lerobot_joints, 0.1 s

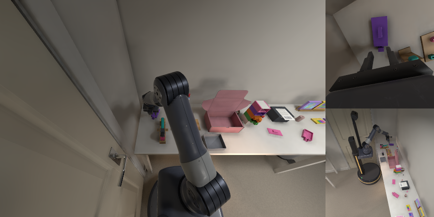R joints -28 53 77 -12 39 42, 564 236 71, 24 -2 -97, -10 -100 0, 40. Torso joints 529. Base. Head 0 49. Camera 20 154 752, 66 0 -75, 0 -100 0
{"j1.pos": -28.0, "j2.pos": 52.8, "j3.pos": 77.2, "j4.pos": -11.9, "j5.pos": 39.1, "j6.pos": 42.1, "grip.pos": 36, "t1.pos": 528.5, "forward.pos": 0.0, "left.pos": 0.0, "turn_left.pos": 0.0, "pan.pos": 0.1, "tilt.pos": 48.6}

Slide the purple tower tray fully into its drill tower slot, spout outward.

{"j1.pos": -29.2, "j2.pos": 53.2, "j3.pos": 77.2, "j4.pos": -16.0, "j5.pos": 40.0, "j6.pos": 56.3, "grip.pos": 36, "t1.pos": 528.5, "forward.pos": 0.0, "left.pos": -0.1, "turn_left.pos": 0.0, "pan.pos": 0.2, "tilt.pos": 48.7}
